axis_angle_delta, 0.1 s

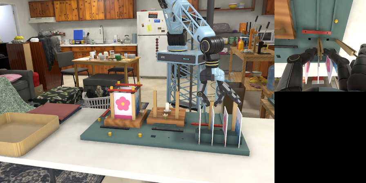R 600 541 169, -2 5 -100, -47 88 5, 13, tips 0 -19 176, 30 124 158, 0 17 178, -30 120 161. Base. Camera 1642 988 542, -71 -64 -27, -66 75 -3

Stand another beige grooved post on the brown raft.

gripper: 0.0; thumb: 0.0 2.6 -1.3; index: 0.0 -0.8 0.6; middle: 0.0 -3.7 -2.2; ring: 0.0 -0.7 0.5
base: 0.0 0.0 0.0
